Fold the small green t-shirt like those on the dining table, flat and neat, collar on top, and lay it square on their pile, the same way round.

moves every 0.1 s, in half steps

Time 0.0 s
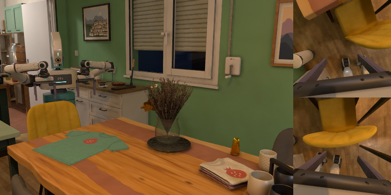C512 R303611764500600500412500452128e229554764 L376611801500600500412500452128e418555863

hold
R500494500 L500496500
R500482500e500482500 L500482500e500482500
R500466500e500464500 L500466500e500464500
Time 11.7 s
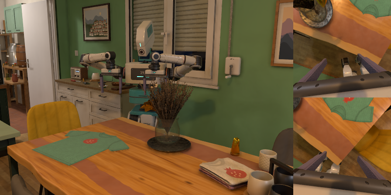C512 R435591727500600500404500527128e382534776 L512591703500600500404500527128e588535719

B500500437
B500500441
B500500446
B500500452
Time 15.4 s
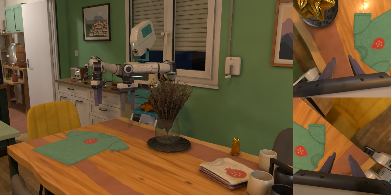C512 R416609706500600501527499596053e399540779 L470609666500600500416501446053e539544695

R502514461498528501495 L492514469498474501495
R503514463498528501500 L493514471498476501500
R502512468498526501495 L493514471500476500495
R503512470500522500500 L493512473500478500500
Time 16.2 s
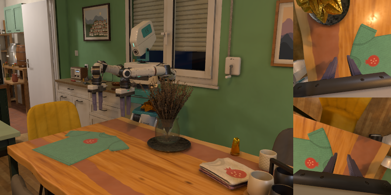C512 R417614692500600500560500580040e413547767 L467614655500600500438501421040e529548695

hold
hold
hold
Le499484504
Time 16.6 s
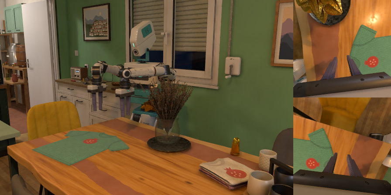C512 R417614692500600500561500579040e414547767 L466615654500600500439500421040e529548695

Le492468509
Le491466511
Le491470511
Le487470513
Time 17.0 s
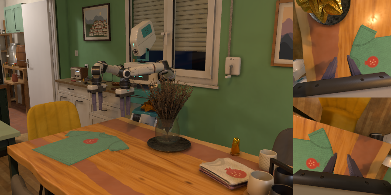C512 R417614692500600500561500579040e414547767 L467615654500600500439500421040e527541697

Le488472514
Le488474514
Le484474516
Le484476516
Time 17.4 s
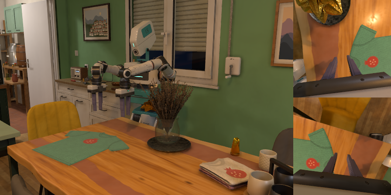C512 R417614692500600500561500580040e414547767 L467615654500600500439500421040e524535701

hold
hold
hold
B502500500
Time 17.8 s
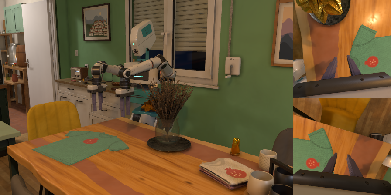C512 R417614692500600500561500580040e414547767 L466614654500600500439500421040e523533702

B511500500
B526500500
B540500500
B546500500
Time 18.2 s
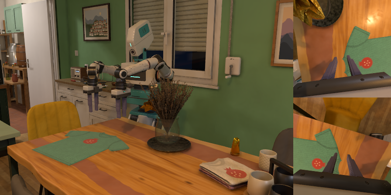C512 R410614681500600500561500579040e408547758 L459614643500600500439500421040e518533693

B543500500
B532500500
B515500500
hold
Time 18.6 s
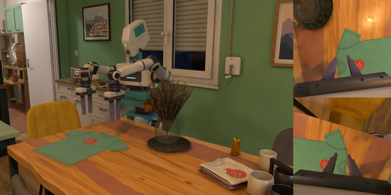C512 R403615671500600500561499580040e400547746 L453615633500600501439501421040e509534681

hold
hold
hold
hold
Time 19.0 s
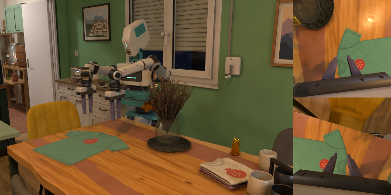C512 R404615672500600500561500580040e401547747 L453615634500600500439500421040e510534682

hold
R500514500 L501514497
R499532498 L503532495e508524487
R499544498 L504544494e511534482
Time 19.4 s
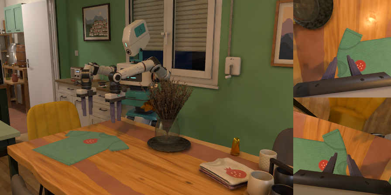C512 R403619672500600500561500579040e400549747 L454619633500600500439500421040e510536680

R499548498 L504548494e511536484
R499554498 L504554492e510542484
R499556498 L506558492e511546484
R499560498 L506558492e512550486
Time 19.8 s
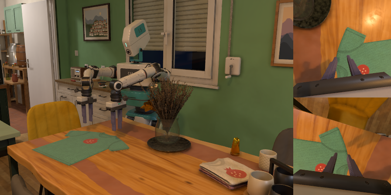C512 R403631671500600500561500579040e400555746 L455631632500600500439500421040e513545677

R499558498 L506556492e509548489
R499554498 L506554492e504538494
R497550499 L504550492
R497544499 L504544492
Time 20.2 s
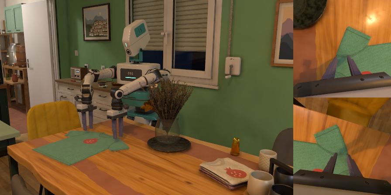C512 R403643671500600500561500580040e401562745 L456643630500600500439501421040e513555675

R499534498 L503536495
R500518500 L501520497
R500506500
R500500500
hold
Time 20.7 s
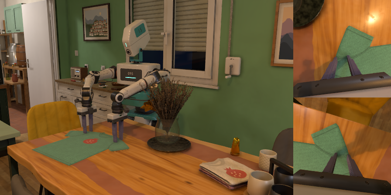C512 R403647671500600500561500579040e402565745 L456647630500600500439500421040e512558675

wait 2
R500502500
R500504500 L500504500
R500506500 L500506500
R500508500 L500506500
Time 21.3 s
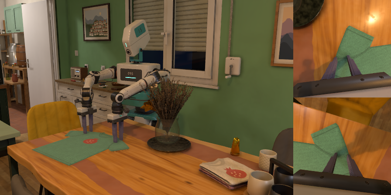C512 R403647671500600500561500580040e402565744 L456647630500600500439500421040e512558675

R500508500 L500504500
R500508500 L500504500
L500506500
R500506500
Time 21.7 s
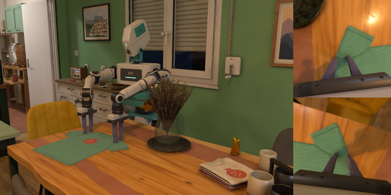C512 R403648671500600500561500579040e402566744 L456648630500600500439500421040e512558675

L500506500
hold
R500504500500500500492 L500508500500500500492
hold
R500506500
L500506500
